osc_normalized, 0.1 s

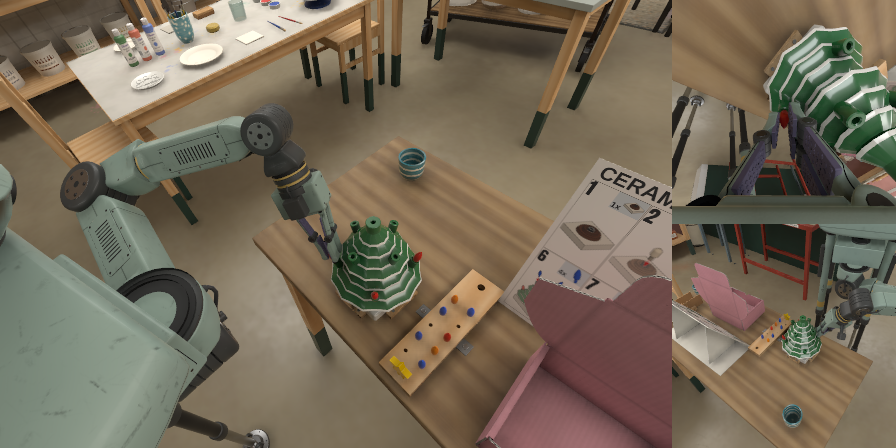R 498 -64 110, -16 -44 -89, 42 -84 34, 11. Base. Camera 217 -320 650, 49 40 -78, 51 -85 -11

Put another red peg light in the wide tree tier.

[0.003, -0.003, -0.005, 0.000, 0.000, 0.000, 0.86, 0.000, 0.000, 0.000]
